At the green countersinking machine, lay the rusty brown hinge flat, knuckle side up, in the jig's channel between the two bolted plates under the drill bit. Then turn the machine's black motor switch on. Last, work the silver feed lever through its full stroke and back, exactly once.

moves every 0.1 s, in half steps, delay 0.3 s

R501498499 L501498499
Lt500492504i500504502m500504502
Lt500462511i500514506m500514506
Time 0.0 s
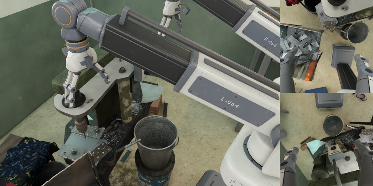C539 R531592472500600500434500425126t500425646i512574647m488574647e551541461 L456597379500600500567500574126t500575645i512426647m488426647e478545372

L503496500t500430507i500537510m500537510
Lt500409489i500557507m500557507
Lt500422476i500545504m500545504
Li500526500m500526500
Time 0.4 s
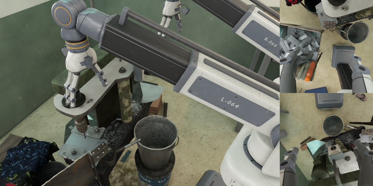C539 R531592472500600500434500425126t500425646i512574647m488574647e551541461 L456597379500600500567500574082t500540656i512440653m488440653e478545372

Lt500480487
Lt500486490
Rt500501500i500499500m500499500 Lt500486490
R503500500498500504500t500509500i500491500m500491500 L503502500499502501500t500487490
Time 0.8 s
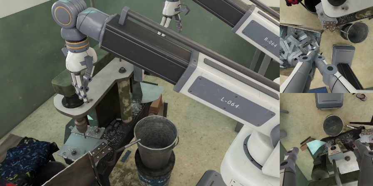C539 R531592472500600500434500425126t500425646i512574647m488574647e551541461 L456597379500600500567500574000t500477643i512475658m488475658e478545372

R503502500495500510500t500512500i500488500m500488500 L504508502500504503500t500485489i500509499m500509499
R503510503489502518500t500511499i500489499m500489499 L505520506497508505500t500486489
R500520506481504527500t500508499i500490499m500490499 L505534509494514508500t500485488
R498532507474508537500t500506500i500489500m500489500 L506548516492520509500
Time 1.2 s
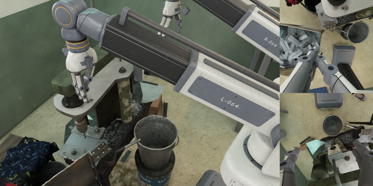C539 R531592472498600498434497425115t500433646i512565647m488565647e552542461 L456598379499600500568501573000t500478643i512475658m488475658e478546372

R495536507469510543500t500506500i500488500m500488500 L507560520492526512500t500485487
R495538507468514545500t500506500i500488500m500488500 L506566522491528514500
R495538507468516545500t500507500i500488500m500488500 L506570522489528515500i500508500m500508500
R495538507463520543500t500508500i500488500m500488500 L506570522489528515500
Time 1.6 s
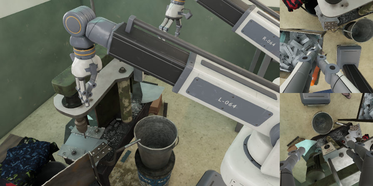C539 R529598473474595482434469431092t500443646i512552647m488552647e564550469 L457608382493600496577508564000t500478643i512475658m488475658e483555376

R495538507462522542500t500509500i500488500m500488500 L509570522491530514500t500486487i500507500m500507500
R495538507461524537500t500509500i500488500m500488500 L507570520491530514500i500509499m500509499
R496536504461524534500t500509500i500495500m500495500 L507570520489528515500i500511499m500511499
R496536504460526533500t500509500i500495500m500495500 L507572520489528515500t500482484i500512499m500512499
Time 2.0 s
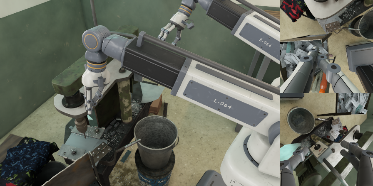C539 R527606474445576466441435452068t500452646i512537647m488537647e578566477 L457623387482598491586521546000t500478642i512473658m488473658e490568382

R496536504458526531500t500512500i500496500m500496500 L506572522491528514500t500483485i500512499m500512499
R494536502457528530500t500504500i500499500m500499500 L504574520491528514500t500482484
R494534502456528528500t500506499i500493499m500493499 L504574520491528514500t500485486i500510499m500510499
R494534502456530526500t500504500i500499500m500499500 L506576519489530515500t500485486
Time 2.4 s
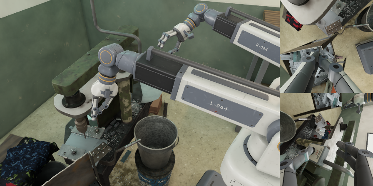C539 R525613475423549460453413484049t500464646i512530647m488530647e588585480 L458638391470595489591532526000t500480643i512477658m488477658e498583386

R493534501456530523500t500507499i500495499m500495499 L506578519491530514500t500485485
R493536498455530521500t500514497i500491498m500491498 L505580517491528514500t500483484
R492536499453530520500t500501500i500502500m500502500 L505580517491528514500i500509499m500509499
R493536501454530517500 L505582517489528515500t500482483
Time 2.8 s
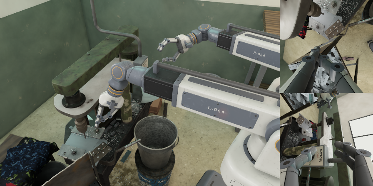C539 R523620476409522466470407521039t500470645i512526646m488526646e594604476 L458654395459590489591542504000t500481642i512477658m488477658e505598389

R493534501454530517500 L505584517491530514500t500483484
R492534499452530516500 L505584517491530514500t500483483i500508499m500508499
R490536498452530513500 L505584517491528514500t500484484
R492536499451530511500 L505586517491528514500
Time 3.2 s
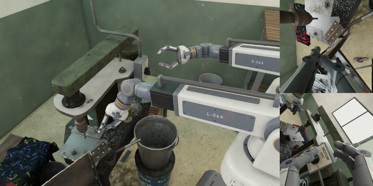C539 R521627476402501482490417555038t500472645i512527646m488527646e596620468 L459671399448585492585550483000t500481641i512477658m488477658e510614390

R492536499450530510500 L503586516491528514500t500482483
R489536499450528507500 L502578514491526514500t500482484
R489538499450528507500 L502568511492522509500t500482483
R489538502449528505500 L502550509495518507500
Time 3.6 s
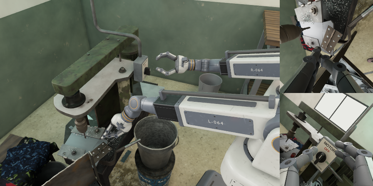C539 R519635477401490505510441580039t500471645i512528646m488528646e595630457 L459689403439579498574556463000t500482641i512479658m488479658e515631391

R489536502447526504500 L502532506497512505500t500483483
R490534501450524504500 L503514503
R492530499456522504500 L501504501499502501500
R493524498467516502500 Lt500483484
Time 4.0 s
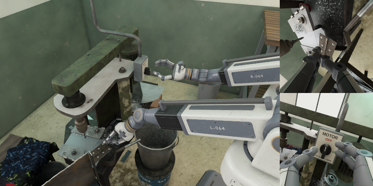C539 R516643478404493527528474592039t500471645i512528646m488528646e592635448 L459700405434575502565559452000t500482641i512479658m488479658e517643390

R494514500477510501500
R499506501487506501500 Lt500483484
hold
R501498499 Lt500482483
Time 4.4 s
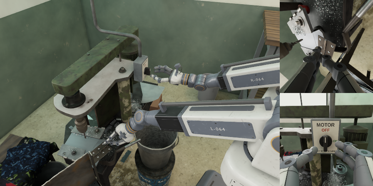C539 R514649478408499539539498592039t500471645i512528646m488528646e589636442 L459701405434575503564559451000t500483641i512479658m488479658e517643391

Lt500483484
Lt500482483
Lt500483484
L501496499
R503494500 L501494499t500483484
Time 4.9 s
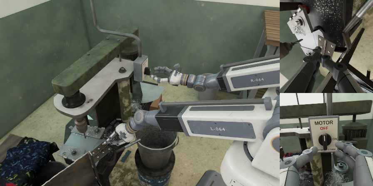C539 R514649479408500540540500592039t500471645i512528646m488528646e588636442 L459701405434575503564559451000t500483641i512479658m488479658e517643391

hold
Lt500480481
Lt500482483
Lt500483484
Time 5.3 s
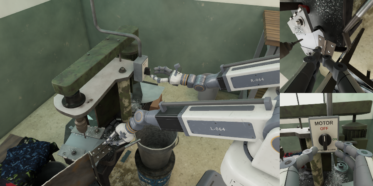C539 R514649479408500540540500592039t500471645i512528646m488528646e589636442 L459701405434575503564559451000t500484641i512480658m488480658e517643391

L500498500t500480481
L496504501t500483484
L487512503t500482483
L475524508t500480481
L467532511t500483484
L470534511
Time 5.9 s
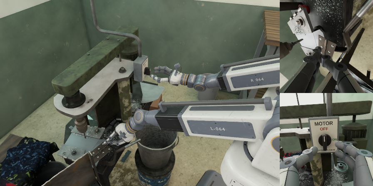C539 R514649479408500540540500592039t500471645i512528646m488528646e589636442 L458702406434575503564559451000t500484641i512480658m488480658e516644391

L478530506
L490524504
L496518501
L499512501t500480481
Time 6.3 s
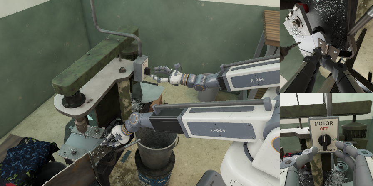C539 R514649479408500540540500592039t500471645i512528646m488528646e589636442 L452708408434575502564559451000t500484641i512480658m488480658e510651394

L500508500t500483484i500507499
Lt500482484i500509499
Lt500482483i500511499
Lt500481483i500512498
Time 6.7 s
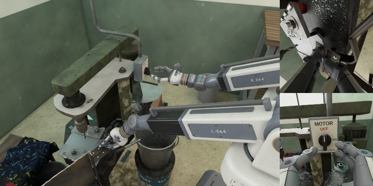C539 R515649479408500540540500592039t500471645i512528646m488528646e589636442 L451711408433575503564559451000t500483641i512478658m488480658e509653394

Lt500482484i500514498
Lt500483484i500515497
L497504500
L493502501t500484485i500517497m500506499
